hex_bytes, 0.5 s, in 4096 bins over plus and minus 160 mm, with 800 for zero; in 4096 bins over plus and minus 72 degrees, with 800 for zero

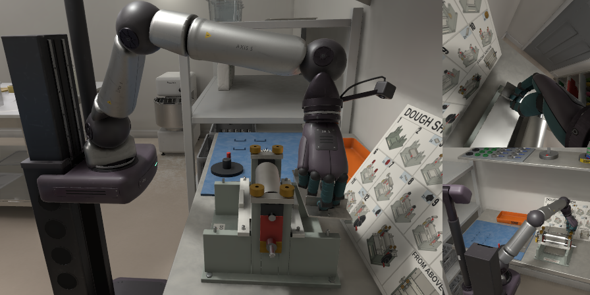R 179 289 517, 3 96 27, -11 27 -96, 0, tips 14 38 125, 24 53 125, 6 54 125, -10 43 56, -22 42 51. Base. Camera 439, -1 34 94, 100 2 0

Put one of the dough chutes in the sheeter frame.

80382185B8148017FFFFF800800800800800800800800800800800800800800800800800800
